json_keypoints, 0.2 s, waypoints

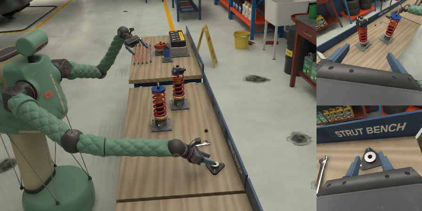R 1202 -273 804, 73 42 -53, 50 -87 0, 53. L 586 526 1111, 74 -45 -50, -59 -79 -17, 110. Base. Camera 1389 -1640 1825, -27 85 -45, 96 27 -7
{"right": {"points": [1113.6, -323.7, 867.7, 1183.4, -241.1, 804.0, 1220.0, -304.5, 803.9]}, "left": {"points": [497.1, 579.7, 1170.7, 548.1, 474.4, 1100.5, 624.5, 577.3, 1122.0]}, "base": [0.0, 0.0, 0.000]}

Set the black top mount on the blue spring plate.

{"right": {"points": [1117.5, -318.8, 862.9, 1187.9, -236.8, 799.1, 1223.9, -300.5, 799.0]}, "left": {"points": [497.5, 579.8, 1170.5, 548.5, 474.6, 1100.2, 624.9, 577.5, 1121.7]}}
